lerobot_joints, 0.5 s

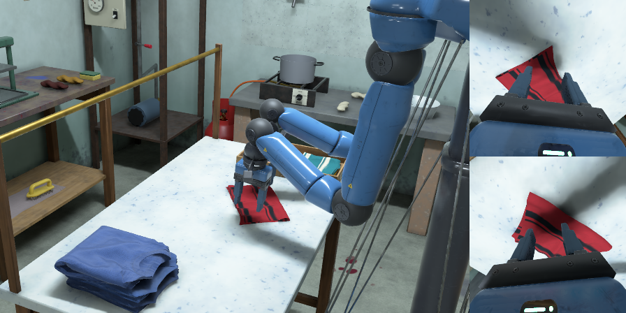R joints -19 5 109 2 -110 -59, 449 -80 52, 7 6 -100, -98 19 -5, 53. L joints -20 1 114 0 -110 -72, 425 88 52, 9 -3 -100, 100 -3 9, 60. Torso joints 670. Base. Camera -20 1340 759, 34 -86 -39, -92 -39 5
{"right_j1.pos": -19.1, "right_j2.pos": 5.3, "right_j3.pos": 109.2, "right_j4.pos": 2.0, "right_j5.pos": -109.8, "right_j6.pos": -59.5, "right_grip.pos": 56, "left_j1.pos": -20.4, "left_j2.pos": 1.0, "left_j3.pos": 114.1, "left_j4.pos": -0.2, "left_j5.pos": -109.7, "left_j6.pos": -71.5, "left_grip.pos": 64, "t1.pos": 670.5, "forward.pos": 0.0, "left.pos": 0.0, "turn_left.pos": 0.0}

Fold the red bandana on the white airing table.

{"right_j1.pos": -22.4, "right_j2.pos": 4.2, "right_j3.pos": 109.9, "right_j4.pos": 1.7, "right_j5.pos": -109.2, "right_j6.pos": -41.5, "right_grip.pos": 53, "left_j1.pos": -18.9, "left_j2.pos": 6.5, "left_j3.pos": 107.6, "left_j4.pos": 2.0, "left_j5.pos": -110.5, "left_j6.pos": -89.9, "left_grip.pos": 61, "t1.pos": 670.5, "forward.pos": 0.0, "left.pos": 0.1, "turn_left.pos": 0.0}
